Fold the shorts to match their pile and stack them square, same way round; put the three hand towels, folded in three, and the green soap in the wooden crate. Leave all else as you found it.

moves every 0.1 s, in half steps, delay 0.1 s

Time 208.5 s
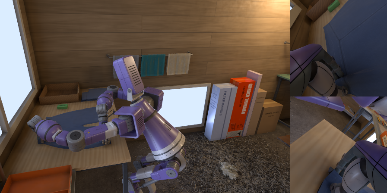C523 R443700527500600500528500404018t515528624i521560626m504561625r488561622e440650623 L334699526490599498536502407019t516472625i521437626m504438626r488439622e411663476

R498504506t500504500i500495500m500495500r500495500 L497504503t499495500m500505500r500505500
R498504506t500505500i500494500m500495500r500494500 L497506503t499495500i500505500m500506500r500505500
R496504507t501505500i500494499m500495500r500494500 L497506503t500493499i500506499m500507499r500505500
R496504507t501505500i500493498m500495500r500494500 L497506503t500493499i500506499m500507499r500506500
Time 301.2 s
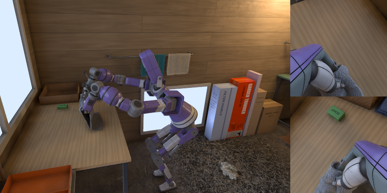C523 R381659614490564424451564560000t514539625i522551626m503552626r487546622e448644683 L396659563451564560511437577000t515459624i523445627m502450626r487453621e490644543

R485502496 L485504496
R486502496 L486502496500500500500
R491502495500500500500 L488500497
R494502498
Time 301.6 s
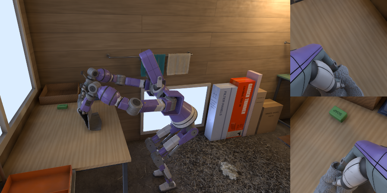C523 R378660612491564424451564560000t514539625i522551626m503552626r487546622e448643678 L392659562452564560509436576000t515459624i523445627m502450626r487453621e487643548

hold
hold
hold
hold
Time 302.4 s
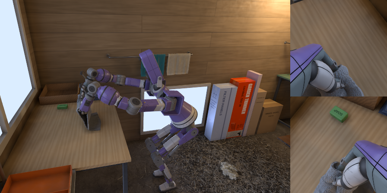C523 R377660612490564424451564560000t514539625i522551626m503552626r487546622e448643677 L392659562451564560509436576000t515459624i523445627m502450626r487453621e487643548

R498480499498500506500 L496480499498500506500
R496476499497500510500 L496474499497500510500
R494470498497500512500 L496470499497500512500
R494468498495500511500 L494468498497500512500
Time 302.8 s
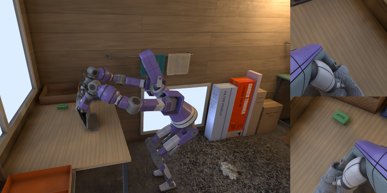C523 R376655612487563423448562559000t514539625i522551626m503552626r487546622e449641678 L391655562448562559513438577000t515459624i523445627m502450626r487453621e487642548

R494466498495500511500 L492466498496500514500
R492464498496500514500 L494464498496500514500
R492462498496500515500 L494462498496500514500
R494462498496500515500 L494462498496500514500e507482496
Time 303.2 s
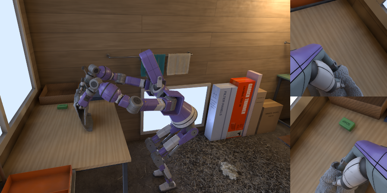C523 R374647611482559421442559557000t514539625i522551626m503552626r487546622e449640679 L389647561442558557519441579000t515459624i523445627m502450626r487453621e488640547

R494466500496500514500 L494466498496500514500
R494468498497500512500 L494468498496500514500
R497472497497500512500e504490509 L496472499497500512500
R498478499497500510500e502492509 L497478497497500510500
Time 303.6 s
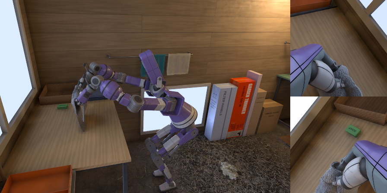C523 R373640611476554420437554555000t514539625i522551626m503552626r487546622e449638680 L388639561437554556524446580000t516459624i523445627m502450626r487453621e489637546

R498484501497500505500e500492506 L496482499498500508500
R498486499497500505500e499492504 L498486499
R502498501499500502500e499500504 L504500501
R506510502 L506510502
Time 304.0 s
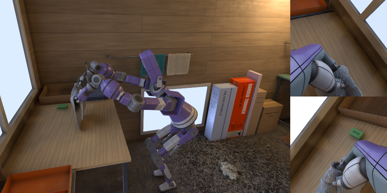C523 R373636611473552419434552555000t514539625i522551626m503552626r487546622e450636681 L387636561434552555527448581000t516459624i523445627m502450626r487453621e490636545

R510510503501500498500 L508510502501500498500
R510514503 L512514503
R512512503501500496500 L512512503501500496500
R512514503 L512514503
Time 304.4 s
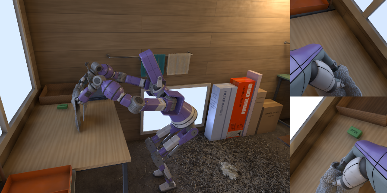C523 R375639611474552419435553555000t514539625i522551626m503552626r487546622e449638683 L389639561435553555526447581000t516459624i523445627m502450626r487453621e491638543

R512514503501500496500 L511516505501500496500
R513516506501500496500 L514516504501500496500
R514518504501500496500 L514518504501500496500
R515520504501500496500 L515520504501500496500
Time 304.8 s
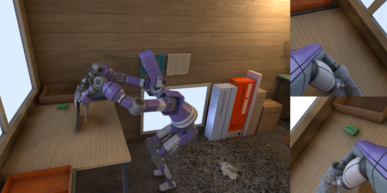C523 R377642612475554419437554556000t514539625i522551626m503552626r487546622e449640686 L392642562436554555524446581000t516459624i523445627m502450626r487453621e492640541

R515520504502500494500 L515520504502500494500
R515522504502500494500 L515522504502502494500
R515524504502498494500 L514524504502502494500
R515524504502498494500 L515524504502500494500
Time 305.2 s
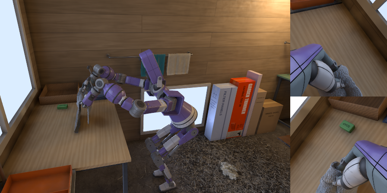C523 R381647613477556420439556556000t514539625i522551626m503552626r487546622e449643688 L395647563439556556523444580000t515459624i523445627m502450626r487453621e494642538

R515526506502500494500 L517524505502500494500
R517526505502500494500 L517526505502500494500
R517526505502500494500 L517526505502500494500
R515526504502500494500 L515524504502500494500
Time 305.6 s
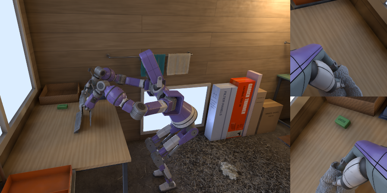C523 R385653614480557421441558557000t514539625i522551626m503552626r487546622e448646691 L399653564441558557520443579000t515459624i523445627m502450626r487453621e495645536

R510516503 L510516503
hold
hold
hold
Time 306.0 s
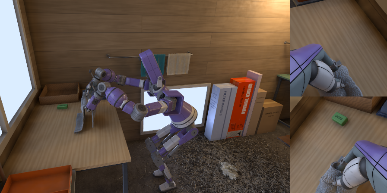C523 R386656615481558421442558557000t514539625i522551626m503552626r487546622e449648693 L401656565442558557519442579000t515459624i523445627m502450626r487453621e496647534

R510512503501500496500 L510510503501500498500
R517522505502500494500 L517522505502500494500
R521526508502500494500e502510517 L521528506502500494500
R523526506502500494500e502506517 L523528506502500494500
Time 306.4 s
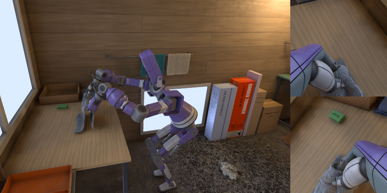C523 R389659616482559421444559557000t514539625i522551626m503552626r487546622e449649694 L403659565443559557517441579000t515459624i523445627m502450626r487453621e497649533

R525526507502500494500 L525526507502500492500e512506487
R525524507502500494500 L525524507502500492500
R527526509502498492500 L525524507502500494500
R527524509502498492500 L527524507502502494500
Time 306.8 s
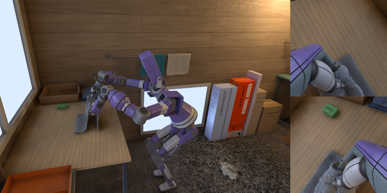C523 R394665617485561422446561558000t514539625i522551626m503552626r487546622e449652698 L409665567446561558514439578000t515459624i523445627m502450626r487453621e500651530

R527524507502500494500 L527524507502502492500
R527524507502500494500 L527526507502500492500
R527524507502500492500 L527526507502500494500
R527524507502500492500e505504514 L527524509502500494500
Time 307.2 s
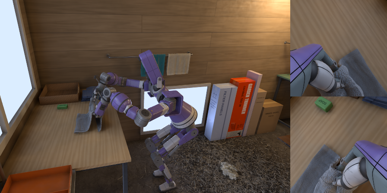C523 R400670619488563423449563559000t514539625i522551626m503552626r487546622e450655702 L415670569449563559511437577000t515459624i523445627m502450626r487453621e503654528

R527522507502500494500 L527522507502500492500
R525524509502500494500 L527522507502500492500
R525524507502498492500 L527524507502500494500
R525522507502500494500 L525522507502500494500
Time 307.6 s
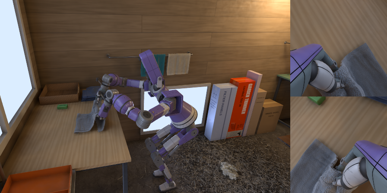C523 R406675621491564424452564560000t514539625i522551626m503552626r487546622e451657705 L421675571452564560508436576000t515459624i523445627m502450626r487453621e505656526

R527522507501500496500 L525520507
R527522507503500497500 L525520509501500496500
R525520509501500496500 L525520507501502496500
R523520508501500496500 L523520506501502496500
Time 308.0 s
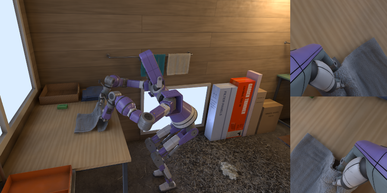C523 R412680622493565425454565561000t514539625i522551626m503552626r487546622e452659708 L427680572454565560506435576000t515459624i523445627m502450626r487453621e508658524

R523518506501498496500 L523518506501500496500
R521518506501500496500 L523518506501500496500
R521516506501500496500 L521518506501500496500
R521516506501500496500 L521516508501500496500
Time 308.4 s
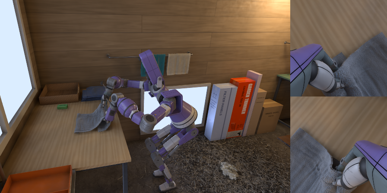C523 R417684624494566425456566561000t514539625i522551626m503552626r487546622e453662710 L432684574456566561505434575000t515459624i523445627m502450626r487453621e511660522

R519516505501500496500 L519516505501500496500
R519514505 L519514505
R519514505501500496500 L517514505501500498500e512498493
R517512505 L517512505501500496500
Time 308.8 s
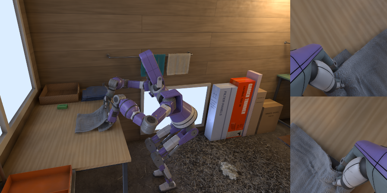C523 R422688625496566425457566561000t514539625i522551626m503552626r487546622e454663712 L436688575457567561504434575000t515459624i523445627m502450626r487453621e513662521

R515512504 L515512504
R515512504501498498500 L515512504501500498500
R514510504501500496500 L514510504501500498500
R512508503e502496507 L514508504
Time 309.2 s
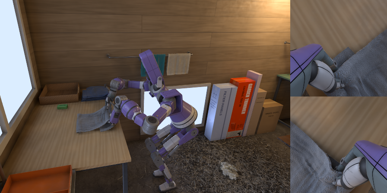C523 R426690626498567426459567562000t514539625i522551626m503552626r487546622e455665714 L440690576458567561502433574000t515459624i523445627m502450626r487453621e516662520

R511508505501500498500 L512508503501500498500
R509506505 L510506503
R506504502 L506504502501500498500
hold
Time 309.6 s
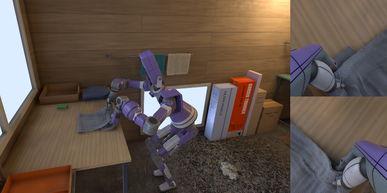C523 R428692627498567426459567562000t514539625i522551626m503552626r487546622e456664716 L442692577459567562502433574000t515459624i523445627m502450626r487453621e516663519

hold
hold
R504502501501500498500 L504502501
R508504502 L510504503501500498500
R512506503501500498500 L512506503
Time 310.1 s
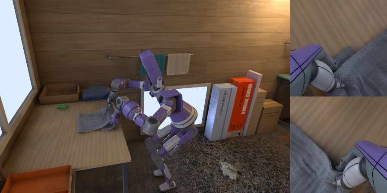C523 R428692627499567426460567562000t514539625i522551626m503552626r487546622e456665716 L443692577459567562501433574000t515459624i523445627m502450626r487453621e517663519

R515506504501500498500 L514506504501500498500
R515506504501500496500 L515506504501502496500
R514506504 L515506504
R512506503501500498500 L512506503501500498500
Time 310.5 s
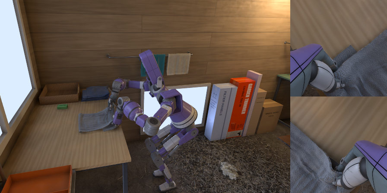C523 R431694628500568426461568562000t514539625i522551626m503552626r487546622e456665717 L446693577461568562500432574000t515459624i523445627m502450626r487453621e518663519

R512504503501500498500 L509504505
L505502503501500498500
L502502501
hold
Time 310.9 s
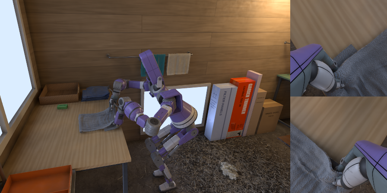C523 R433694628500568427462568563000t514539625i522551626m503552626r487546622e457666717 L448694578462568562499432574000t515459624i523445627m502450626r487453621e519664518

hold
R500500500
Rt505536482i497479490m502490494r500501500 Lt504468483i496526488
R501498498t503522490i498492496m502498497r500508501 L499498502t502482491i497514494m502502497r500493501
Rt502499498i499508500m501511499r500515501 L501496504t501504498i499496498m502488500r499483501
R503496497t501485499i500517499m501513499r500517500 L501496504t500517500i499486499m502486499r500481501
R503496497t502481500i500517500m500514500r500518500 L499496504t501520501i500483499m501484499r501488500
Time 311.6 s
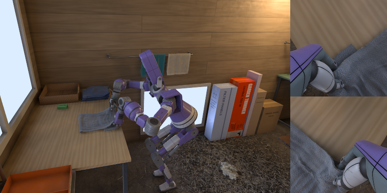C523 R433694628501568427462568563000t514540624i521554626m504555625r487554623e456665717 L448694579462568562499432574000t514459623i521444627m502446625r487446622e518664518

R501496496i500513499m500510500r500511499 L499496504t500518502i499486499m502485500r501491499
R501496496t500494500i500504499 L501496504t500506500m501491500
R503496497m500502500 L501496504i500500499m500498501
R503496497t500501500i500499500 L499496504t500498500i500503501m499502501r500499500
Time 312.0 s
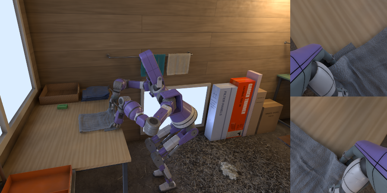C523 R434693627501568427462568563033t515523624i521571625m504570625r487570622e456665716 L448693579462568562499432573036t515478624i521427625m505427625r488431621e518663519

R503496497 L499496504
R500498500 L502496501m500502500
R497498510 L505498491i500501500
R495500519 L505500481
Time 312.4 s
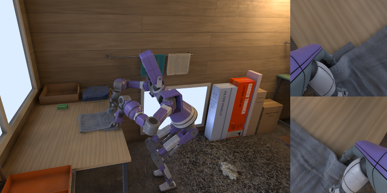C523 R434693627501568427462568563032t515523624i521570625m504570625r487571622e456665716 L448692580462568563499432573032t515477624i521430626m504429626r488430621e517663519

R493500525 L507500475
R492500529 L508500469
R491500533 L509500467
R491500535 L509500465
